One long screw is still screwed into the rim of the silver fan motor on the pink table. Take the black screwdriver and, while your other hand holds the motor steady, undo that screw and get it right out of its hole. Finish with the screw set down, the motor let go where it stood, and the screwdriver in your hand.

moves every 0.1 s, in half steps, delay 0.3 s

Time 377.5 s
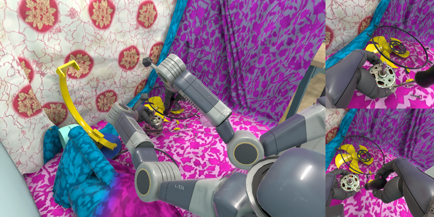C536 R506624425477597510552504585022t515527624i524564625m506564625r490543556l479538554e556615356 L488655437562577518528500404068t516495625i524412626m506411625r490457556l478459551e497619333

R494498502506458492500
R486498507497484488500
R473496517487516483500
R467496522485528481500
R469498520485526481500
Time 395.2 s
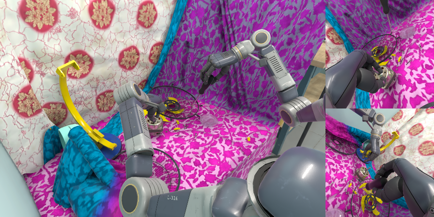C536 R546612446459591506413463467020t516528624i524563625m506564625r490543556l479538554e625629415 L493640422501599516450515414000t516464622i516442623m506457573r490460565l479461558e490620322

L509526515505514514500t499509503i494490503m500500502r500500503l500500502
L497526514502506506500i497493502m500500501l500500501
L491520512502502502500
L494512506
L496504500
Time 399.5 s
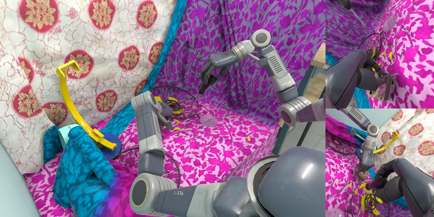C536 R546612446459591506413463467020t516528624i524563625m506564625r490543556l479538554e625629415 L497655430482595525430505429000t515463624i516444625m506456571r490459563l479461556e494623326

L500488498i500502499
L500484498t500498499
L500484498
L500484496i500501500
L502486494e492492500
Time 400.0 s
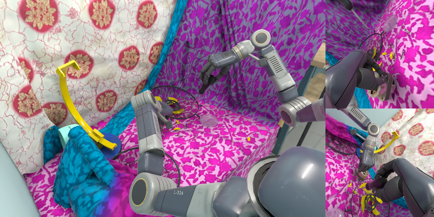C536 R546612446459591506413463467020t516528624i524563625m506564625r490543556l479538554e625629415 L497653430482595525430505429000t515463624i516444625m506456571r490459563l479461556e494622326

L506488492
L509492488
L511498487t500502501i500499501m500500504r500501503l500500503
Lt500501500i500501500m500500502r500501502l500500502
Li500501500m500500501r500500501l500500501
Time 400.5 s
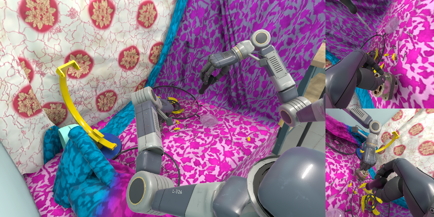C536 R546612446459591506413463467020t516528624i524563625m506564625r490543556l479538554e625629415 L498650429482595525430505429000t516461623i516445625m506456571r490459563l479461556e493621326

Lt500500501i500500501m500500501r500500501l500500501
L500502498t500501501i500498501
L500506498t499504501i499495500
L500512498t499506500i499494499r500500501
L500518498t500506500i499493500
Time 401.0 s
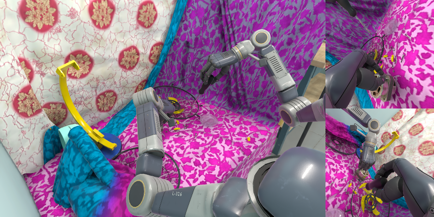C536 R546612446459591506413463467020t516528624i524563625m506564625r490543556l479538554e625629415 L499650428482595525430505429000t515462624i516445626m506457573r490460565l479461559e493622324

L500518498
L500514498
hold
hold
hold
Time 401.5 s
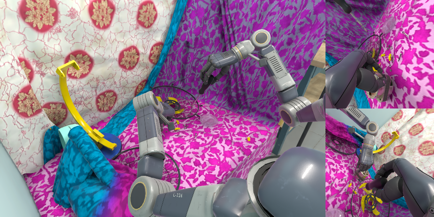C536 R546612446459591506413463467020t516528624i524563625m506564625r490543556l479538554e625629415 L499654428482595525430505429006t515469624i515438626m507456574r490460566l479461559e494623324

L498496502500494500500
L496496506500490500500
L496496506
L494496506
L494498504502498500500
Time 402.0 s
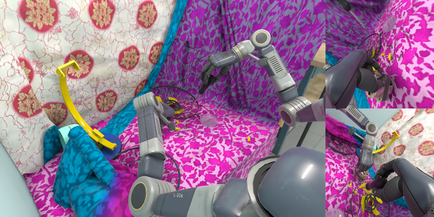C536 R546612446459591506413463467020t516528624i524563625m506564625r490543556l479538554e625629415 L499654428481595525432505427007t515469624i515437626m507456574r490460566l479461559e494624324

L496498502
L498498498500500500500
hold
hold
L500498498
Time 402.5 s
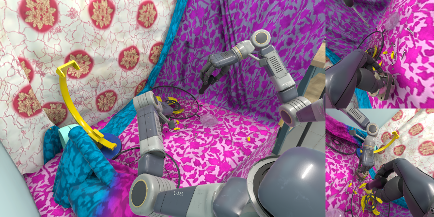C536 R546612446459591506413463467020t516528624i524563625m506564625r490543556l479538554e625629415 L497654430481595525433506426007t515469624i515437626m507456574r490460566l479461559e494623325

Lt500495500i501505500
Lt500494500i501506500
Li501507500
Lt500498499i500503499
Lt500498499i500503499m500500499r500500499l500500499
Lt500498500i500501500m499500500r499500500l501500500
Lt499498500
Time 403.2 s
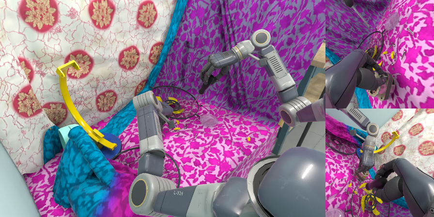C536 R546612446459591506413463467020t516528624i524563625m506564625r490543556l479538554e625629415 L497654430481595524433505426000t516464625i516443626m506456574r490460566l479461559e494623325

Lt499500500
Lt499499500i500501500m500500499r500500499l500500499
Li500501499
hold
hold
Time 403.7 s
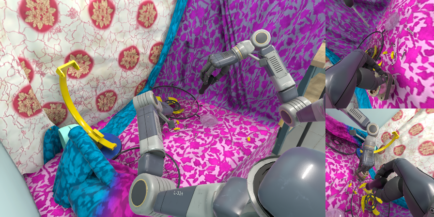C536 R546612446459591506413463467020t516528624i524563625m506564625r490543556l479538554e625629415 L497654430481595524433505426000t516462624i516445626m506457574r490460566l479461559e494623325

L500496498
L500494498
L502492498
L502490496
L502490496
